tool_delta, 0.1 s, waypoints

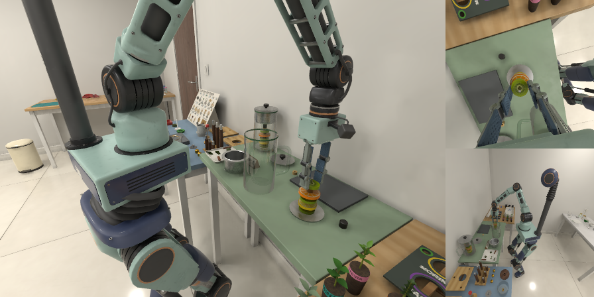R 242 309 477, 1 100 0, -90 1 -44, 41. Base. Camera 1205, -1 40 92, 100 3 0

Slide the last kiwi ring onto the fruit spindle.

R499501507500499500499 B500499500
